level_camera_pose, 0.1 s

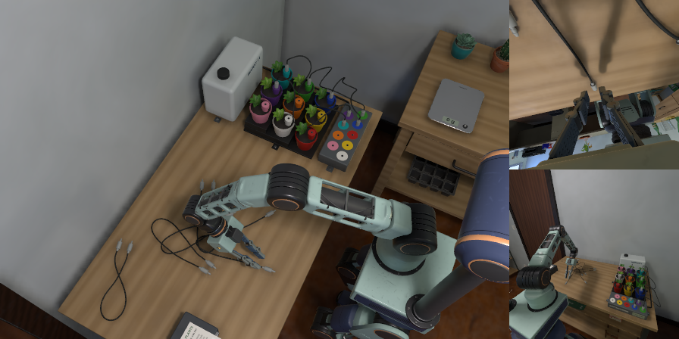R 12 1452 505, 60 76 -25, 39 -1 92, 24. Base. Camera 1511, 0 87 50, 100 0 0
R503863376560576475539499592024 B500500500

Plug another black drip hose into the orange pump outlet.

R504867375568569474537499593024
